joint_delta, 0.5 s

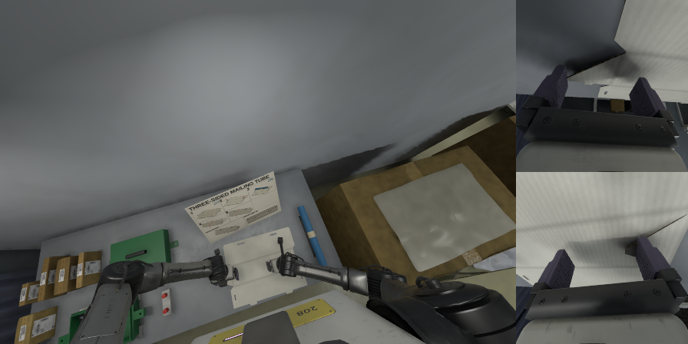R joints -11 23 -63 87 4 -53 64, 98 -86 28, 0 15 -99, -1 -99 -15, 94. L joints 33 28 -123 84 53 -43 78, 101 176 28, -39 -2 -92, -6 -100 4, 94. Torso joints 676. Base. Camera 215 -15 1000, 36 -10 -93, -27 -96 0

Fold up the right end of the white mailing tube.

R502502497489511524492500 L443601587624287577558500 B500500500
